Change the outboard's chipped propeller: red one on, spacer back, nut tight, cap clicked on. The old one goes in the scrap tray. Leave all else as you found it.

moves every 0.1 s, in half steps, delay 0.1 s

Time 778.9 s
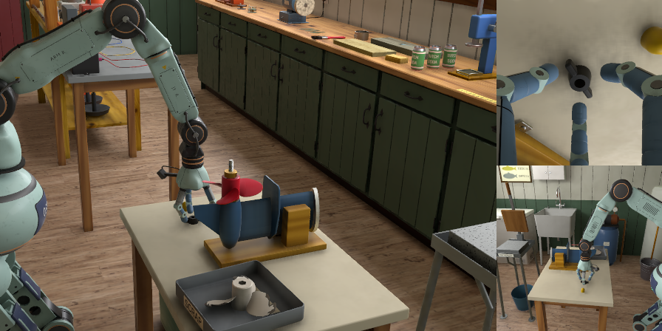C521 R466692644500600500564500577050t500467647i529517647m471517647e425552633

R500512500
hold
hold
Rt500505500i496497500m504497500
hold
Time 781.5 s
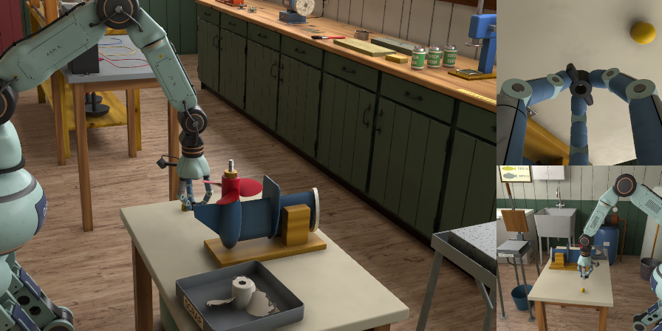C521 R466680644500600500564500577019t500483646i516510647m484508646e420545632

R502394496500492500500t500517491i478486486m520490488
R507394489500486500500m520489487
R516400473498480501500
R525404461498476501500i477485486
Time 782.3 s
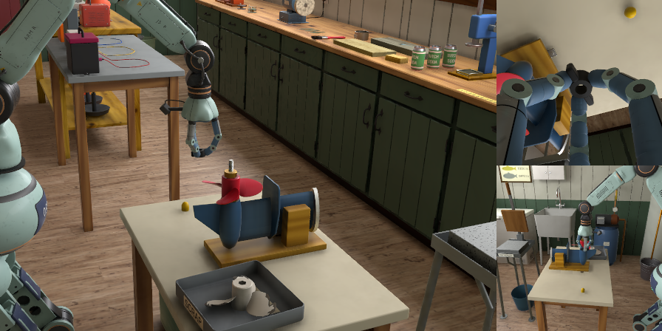C521 R473635632501600500541499591019t500484646i516510647m485508646e401524621

R543432430498472501500
R546448423500474500500
R552464417500472500500
R554478414497472499500
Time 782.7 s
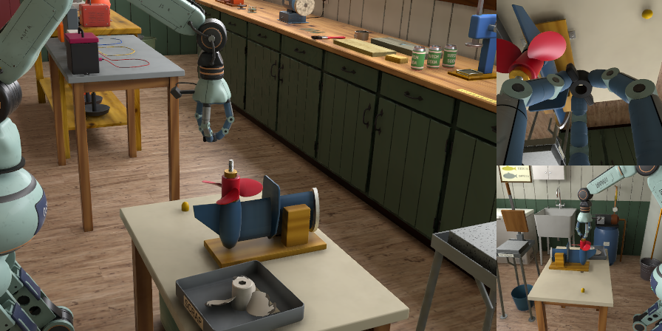C521 R482621617500600501521499598019t500484646i516510647m485508646e403525615

R550500421497474499500
R541520434499476498500
R525532461499484498500
R509534485500492500500
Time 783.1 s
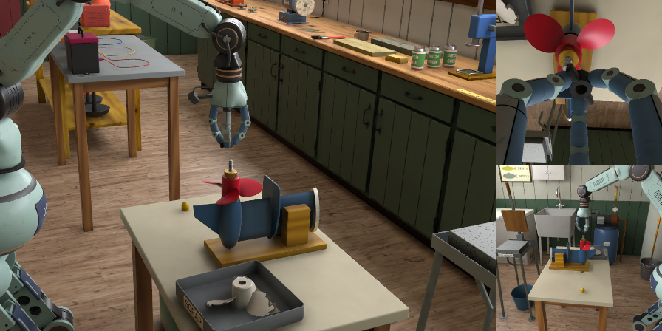C521 R492622601500600500502500600019t500484646i516510647m485508646e411531609

R502522496
R500508500499500498500i477485485m520490489
hold
hold
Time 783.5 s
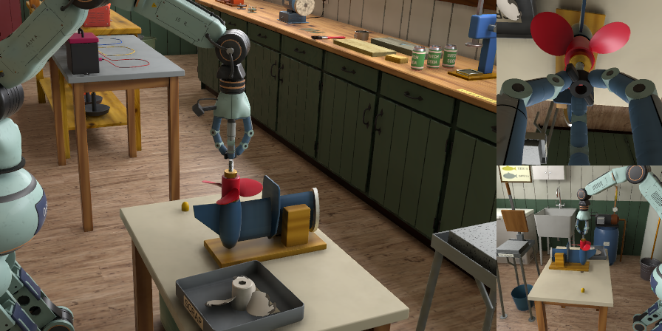C521 R492626600500600500500500600019t500484646i516510647m485508646e412532609

R500502500
R501504497t501514493i480487487m517491490
R502508496t501512495i483488490m514493493
R501510497t501512495
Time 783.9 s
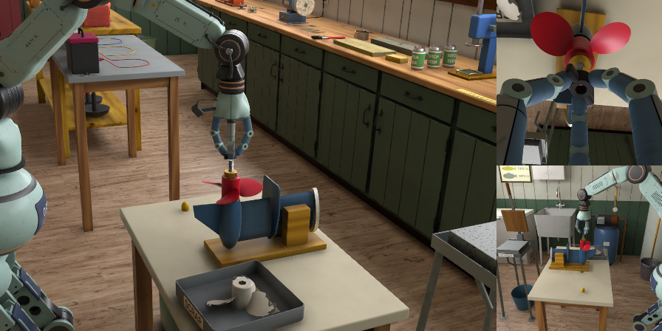C521 R492627600500600500500500600019t500484646i516510647m485509646e412532609

R500512500
R500512500i483489490
R500512500
R500512500
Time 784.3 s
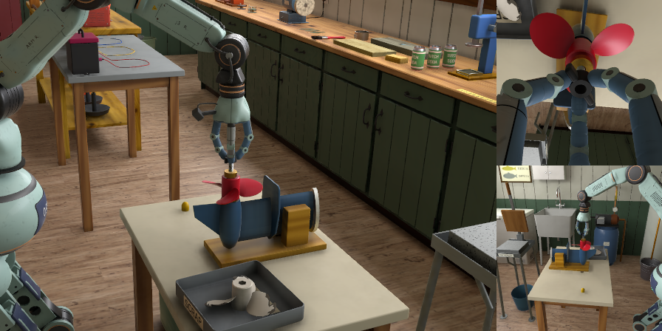C521 R492629600500600500500500600019t500483647i516509647m485509646e412533609

R500512500
R500512500
R500510500
R500510500
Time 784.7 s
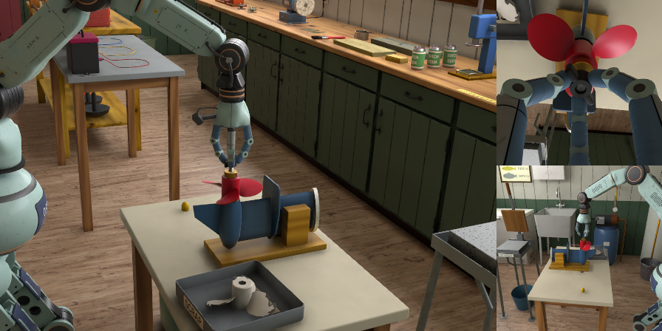C521 R493632600500600500500500600019t500483647i516509647m485509646e413534609

R500510500
R500508500
hold
R499500498
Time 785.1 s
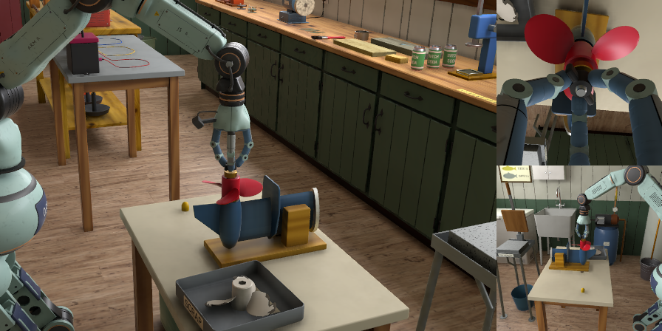C521 R493634600500600500500500600019t500483647i516510647m485509646e414535609

hold
R500500500500504500500
R499500498500528500500t501514493i481487488m516491490
R499502498500554500500t501512494i483489490m514492492
R497502499501568502500t501512494
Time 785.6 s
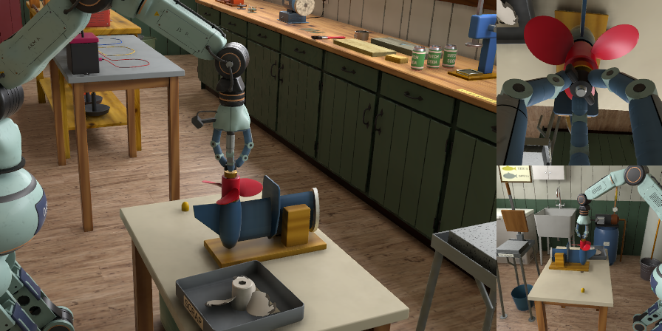C521 R492634600500600500509500600019t500484647i516510647m485509646e414535609

R497502499501570502500t501513493i481488488m516491491
R497502499500572500500t501515492i479486487m518489489
R498502501500570500500t501516492i477485485m520488488
R498500501502570499500t501516492
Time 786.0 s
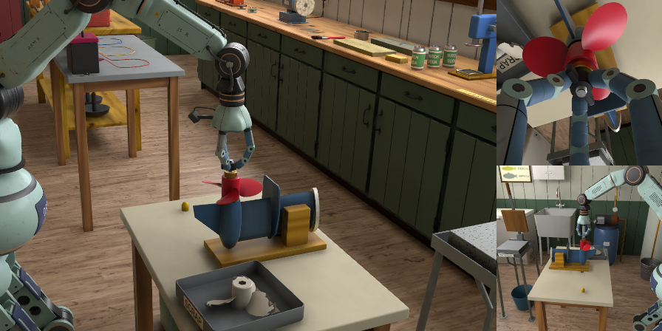C521 R492634600500600500557500582019t500484646i516510647m485509646e414535609

R498500501502564499500t501512494i482489490m516491491
R498502501500540500500t500504498i494496497m505497497
Rt500499500i501500500m499501500
R500500500500502500500t500497500i503501500m497502500
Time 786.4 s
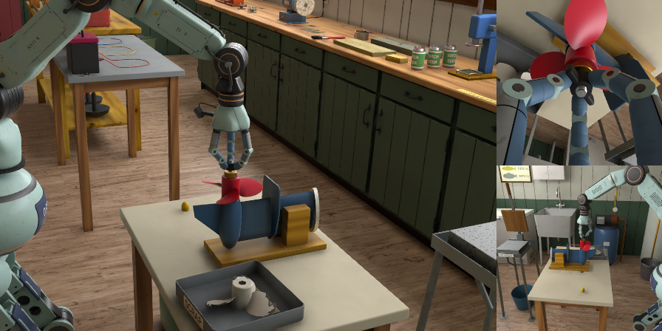C521 R492634600500600500586500551020t500483646i516510647m484509646e414534609

Rt500495500i504502500m496502500
Rt500482500i514507499m486508500
Rt500482500m488507500
R500500500t500488500i509505500m491505500
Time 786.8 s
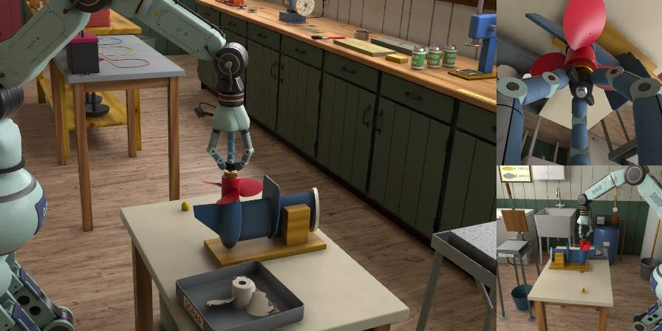C521 R492634600500600500586500550039t500472647i524514647m476514647e414534609

Rt500497500i503502500
Rt500501500
hold
hold
R501498487t500493500i506504500m493504500
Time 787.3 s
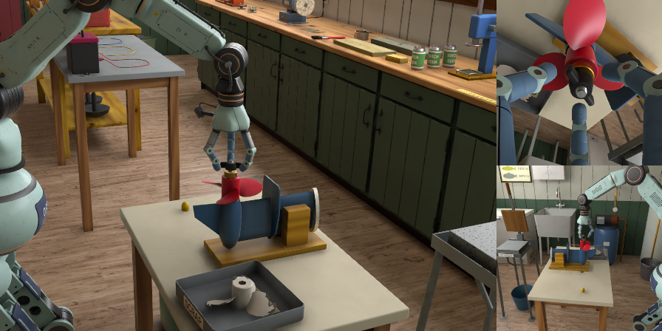C521 R492634600500600500586500550053t500466647i530517647m470517647e414534609

R506496472500502500500
R525498465500512500500i506503500
R539500464500522500500
R523502450500528500500t500499500
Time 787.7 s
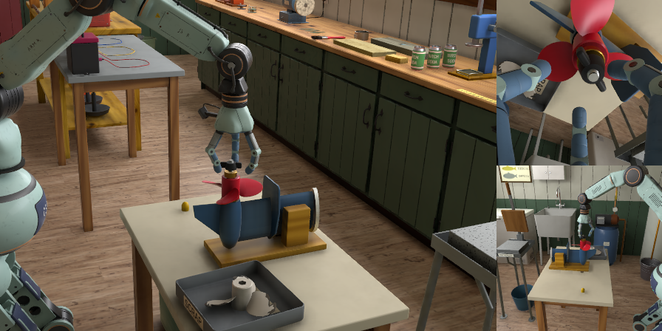C521 R497633593500600500590500543067t500459647i536521647m464521647e417538606

R489502441500528500500
R452500450500528500500i498500500
R428500477500528500500i497499500
R430500516500528500500i497498500
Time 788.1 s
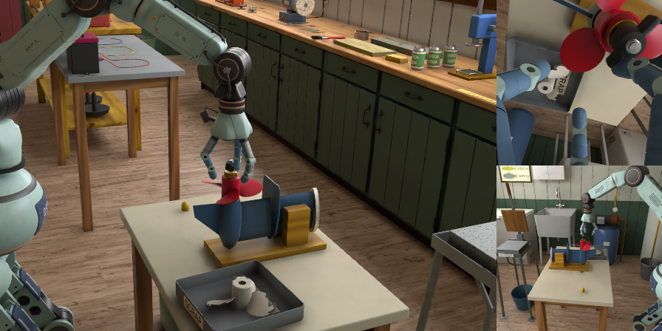C521 R488634584500600500597500522069t500458647i537524647m464521647e412533602

R444500550500526500500i498496500
R477500569501526502500i500496500
R514500567501526502500i502497500
R545502540499526503500i503499500
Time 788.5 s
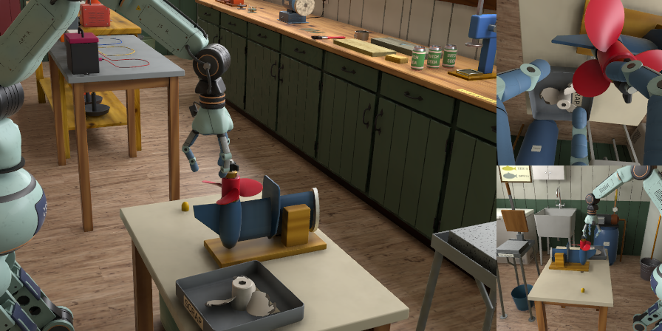C521 R483633596500600500600500502065t500458647i533519646m464521647e408529608

R558504509500528500500i504501500
R547502473500528500500
R521500447500526500500i503504500
R484500441500528500500
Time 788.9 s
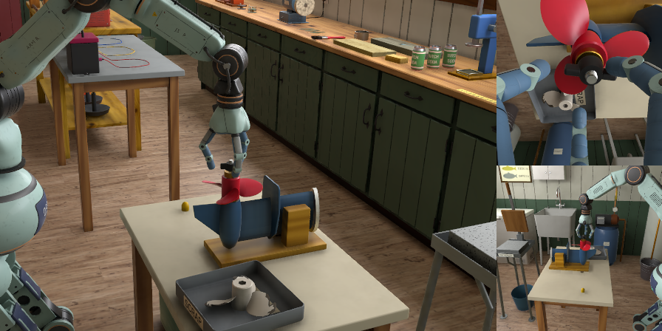C521 R492634592500600500598500482068t500458647i539518646m464521647e414535606

R449502454502528499500i499503500
R431500492499528498500i497502500
R428500529500528500500i496500500
R456500561500526500500i495498500
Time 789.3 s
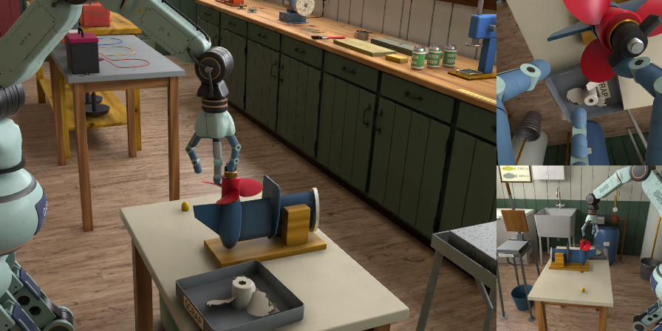C521 R479634589501600500592500461070t500458647i537525646m464521647e406527606

R488500574501526502500
R526502564501528502500i500496500
R555502541501528502500
R562502504501526502500i504498501
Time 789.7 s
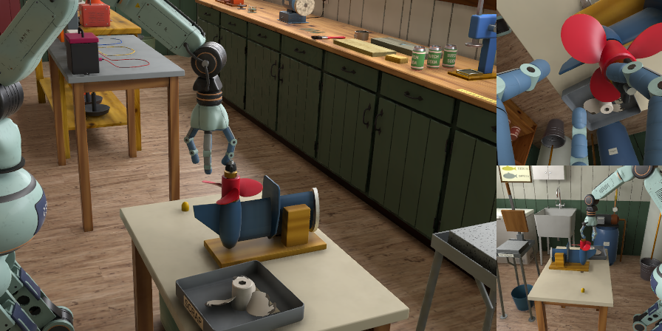C521 R483634602500600500582500443065t500458647i533520646m464521647e408529610

R549502469500526500500i504500501
R515502448500528500500i504502501
R479500445500528500500i503504500
R448500467499528498500i501504500
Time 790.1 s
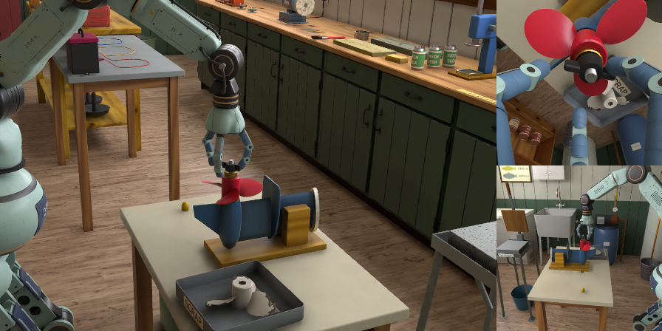C521 R488634595499600500570500429068t500458647i538518647m464521647e412533608

R434500501499528498500i498503500
R442500539500528500500i496502500
R465500567501526502500
R503500576501526502500i496497499
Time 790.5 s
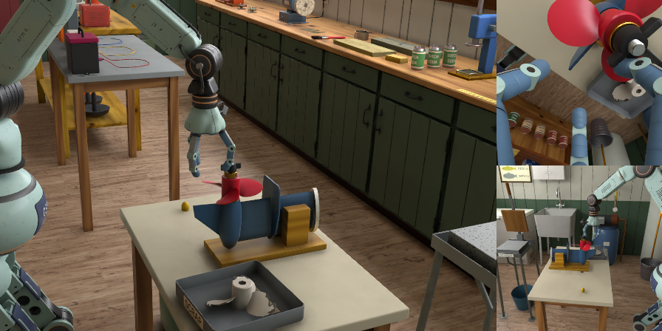C521 R476634597500600500554500416071t500458647i538525647m464521647e404526608

R539502565501526502500i498496500
R564504533501526502500i501497500
R566504496500526500500i503497500
R546502461500528500500i505498500
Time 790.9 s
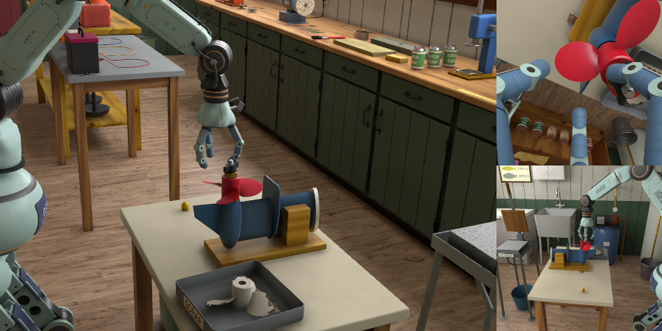C521 R486635607500600500533500406065t500458647i532520646m464521647e410531612

R515500445502528499500i505499501
R478500455502528499500i504501501
R459500476500526500500i503503501
R492502491
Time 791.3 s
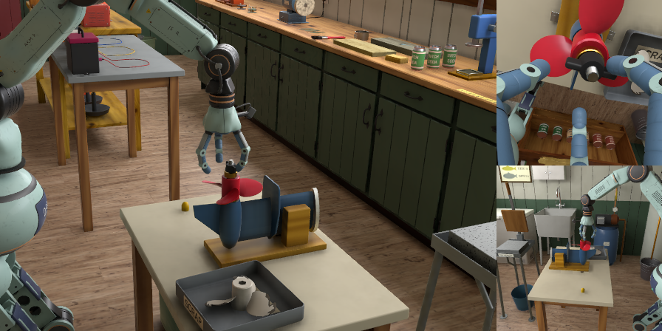C521 R485635599500600500516500401068t500458647i539518647m464521647e410531609

R538502497500504500500i498503500
R540504500i498502500
Ri498501500
R500500500
